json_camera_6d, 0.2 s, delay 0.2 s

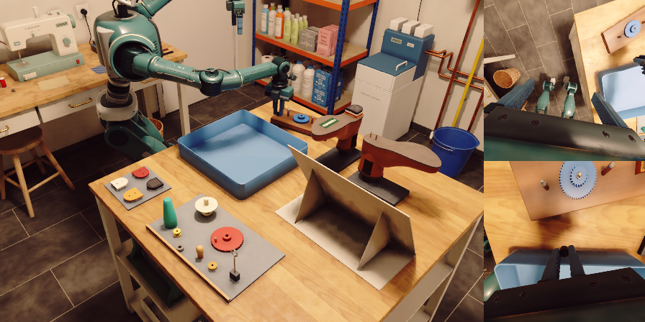R 155 -208 1739, 1 80 59, 85 31 -43, 17. L -22 -598 1824, 0 80 60, 22 58 -78, 110. Base. Camera 985, 0 -80 -60
{"right": {"position": [0.155, -0.208, 1.739], "rotation": [0.533, -0.508, 0.677, 0.846, 0.310, -0.434], "gripper": 0.017}, "left": {"position": [-0.022, -0.598, 1.824], "rotation": [0.975, -0.136, 0.175, 0.222, 0.583, -0.782], "gripper": 0.110}, "base": [0.000, 0.000, 0.000]}

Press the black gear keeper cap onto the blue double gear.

{"right": {"position": [0.155, -0.208, 1.739], "rotation": [0.534, -0.507, 0.677, 0.846, 0.310, -0.434], "gripper": 0.000}, "left": {"position": [-0.021, -0.598, 1.823], "rotation": [0.975, -0.135, 0.176, 0.222, 0.582, -0.782], "gripper": 0.110}, "base": [0.094, 0.044, -0.015]}
